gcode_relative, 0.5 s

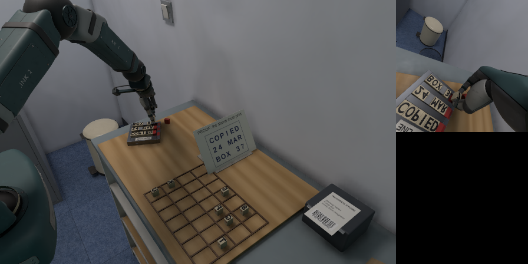R 562 414 72, 1 -24 -97, 58 80 -19, 8, tips 15 31 124, 15 63 125, 6 44 72. Base. Camera 207 -482 655, 43 69 -58, 82 -57 -6

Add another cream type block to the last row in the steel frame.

G91 G1 X-1.4 Y-0.4 Z-8.0 A-1.0 B0.6 C0.2 S4.0
